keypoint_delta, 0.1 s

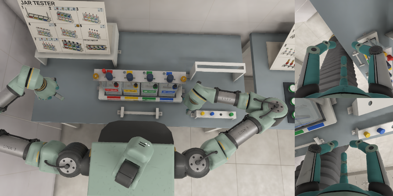R 229 1118 236, 0 100 -1, 67 -1 -74, 35, tips 0 -26 147, 22 13 146, -22 13 147. L -429 982 262, 1 100 0, 4 0 100, 47, tips 0 31 147, 27 -16 147, -27 -16 147. Base. Camera 1283, 0 97 24, 100 0 0

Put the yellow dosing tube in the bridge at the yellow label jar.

R564527481498501503504500496i500500500m500500500 L500500500501500504501500495i500500500m500500500 B500500500
